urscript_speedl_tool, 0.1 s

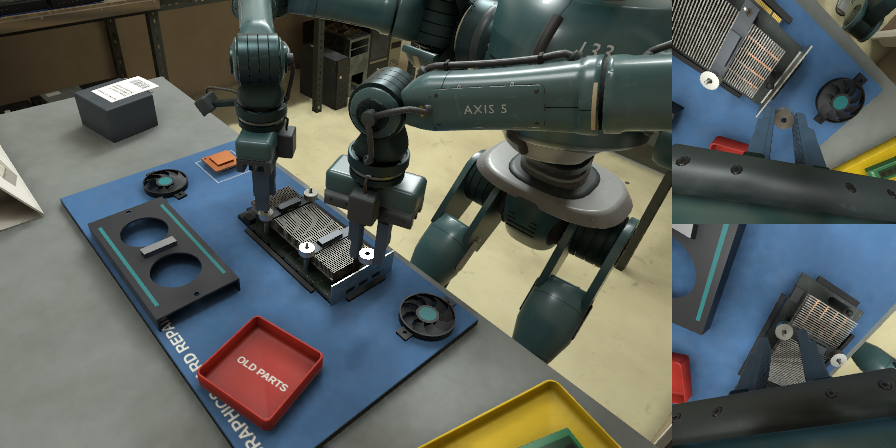R -84 448 620, 0 100 0, 12 0 99, 31. L 64 437 490, 1 100 0, 91 0 -42, 21. Base. Camera 544, 3 63 78, 100 -5 0

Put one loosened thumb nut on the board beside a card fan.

speedl(in_tool([0.000, 0.000, 0.000, 0.00, 0.00, 0.00]), a=5) # right
rq_move(183) # right
speedl(in_tool([-0.084, 0.074, 0.146, -0.01, -0.10, 1.09]), a=5) # left
rq_move(254) # left
set_base([0.000, 0.000, 0.00])
